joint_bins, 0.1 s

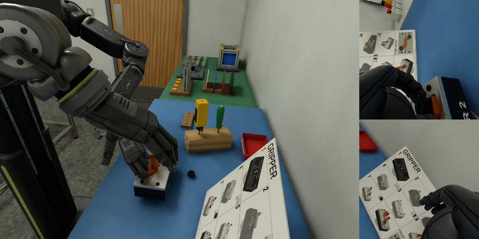R joints 66 70 -53 99 77 -69 11, 554 -361 348, 0 0 -100, 97 26 0, 81, tips 13 -10 103, 18 89 104, 3 90 105, -11 90 102, -24 88 86. L joints 67 1 -105 87 22 -59 39, 475 -148 109, 40 22 -89, -47 88 1, 25, tips 14 -23 104, 20 -60 105, 5 -61 105, -8 -33 52, -18 -34 46. Torso joints 877. Base. Camera 653 -596 570, -13 85 -51, 99 16 3

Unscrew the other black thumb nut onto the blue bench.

128 128 128 128 128 128 128 255 128 128 128 128 128 128 128 128 128 128 128 128 128 128 128 147 126 107 122 164 169 91 79 128 128 128 128 128 128 128 130 128 128 128 130 128 128 130 128 128 128 128
